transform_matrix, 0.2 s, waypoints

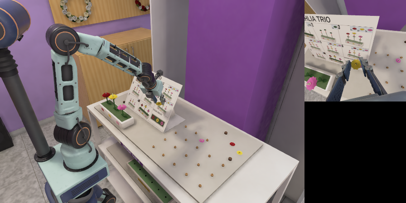R 515 20 215, 50 23 -84, 43 -90 0, 34. Base. Camera -136 -698 819, 55 65 -53, 75 -66 -4
matrix: 0.757 0.426 0.495 0.515 0.356 -0.905 0.233 0.020 0.547 0.000 -0.837 0.215; gripper: 0.034
base: 0.000 0.000 0.000

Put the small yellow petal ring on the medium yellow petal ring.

matrix: 0.774 0.394 0.497 0.501 0.327 -0.919 0.219 0.070 0.543 -0.007 -0.840 0.223; gripper: 0.030
